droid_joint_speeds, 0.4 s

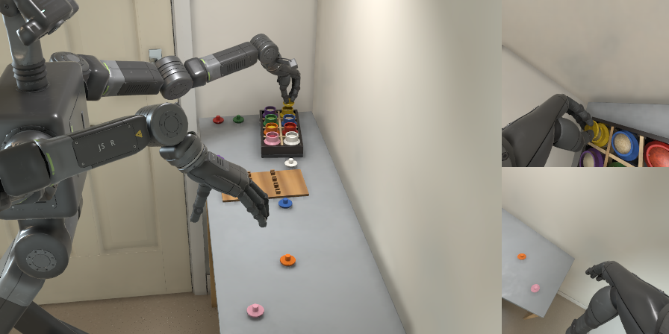R joints 3 119 14 124 98 -58 44, 383 -326 339, 0 0 -100, 100 0 0, 96, tips 15 -12 123, 21 106 124, 4 106 125, -13 107 122, -28 104 102. L joints 64 38 -14 33 17 -63 19, 614 613 101, -1 0 -100, -74 -67 0, 4, tips 16 -36 124, 24 -55 125, 7 -57 125, -10 -43 56, -22 -42 51. Torso joints 345. Base. Camera 360 -1267 1030, 6 84 -53, 100 -7 -1

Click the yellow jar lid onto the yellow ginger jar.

[0.00, 0.00, 0.00, 0.00, 0.00, 0.00, 0.00, 0.00, 0.000, 0.000, 0.000, 0.000, 0.000, 0.000, 0.000, 0.000, 0.000, 0.000, 0.000, 0.000, 0.000, 0.000, 0.000, 0.02, -0.03, -0.04, -0.10, -0.06, 0.05, 0.00, 1.00, 0.000, 0.000, 0.000, 0.000, 0.000, 0.000, 0.000, 0.000, 0.000, 0.000, 0.000, 0.000, 0.000, 0.000, 0.000, 0.000, 0.000, 0.000, 0.000]
